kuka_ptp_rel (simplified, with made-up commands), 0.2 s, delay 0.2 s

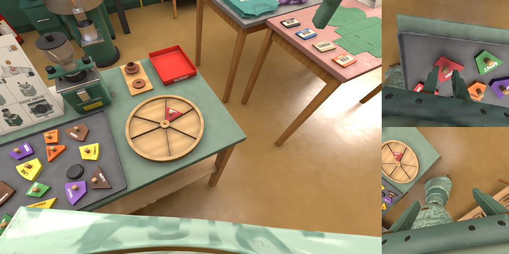R joints 135 46 -92 110 -103 132 -160, 361 -197 1285, 0 0 -100, 0 -100 0, 110. L joints -43 42 59 81 94 -102 -82, 78 695 851, 2 -1 -100, 91 41 1, 28. Torso joints 374. Base. Camera 122 5 1396, 53 4 -85, 8 -100 0

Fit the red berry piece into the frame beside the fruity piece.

L: PTP_REL {A1 0.41, A2 -0.07, A3 -0.47, A4 -0.57, A5 -0.42, A6 0.54, A7 -0.53}
